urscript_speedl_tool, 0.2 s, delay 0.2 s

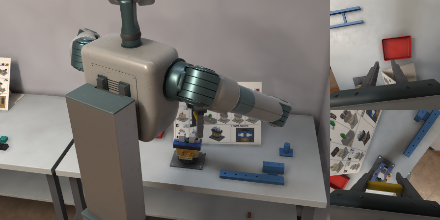R 98 990 1454, 1 100 0, 19 0 -98, 79. L -86 1041 1652, 0 100 0, 23 0 97, 42. Base. Camera 2019, -2 52 85, 100 4 0

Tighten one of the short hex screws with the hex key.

speedl(in_tool([-0.004, -0.006, 0.001, -0.01, 0.04, -2.22]), a=5) # right
rq_move(117) # right
speedl(in_tool([0.000, 0.000, 0.000, 0.00, 0.00, 0.00]), a=5) # left
rq_move(171) # left
set_base([0.000, 0.000, 0.00])
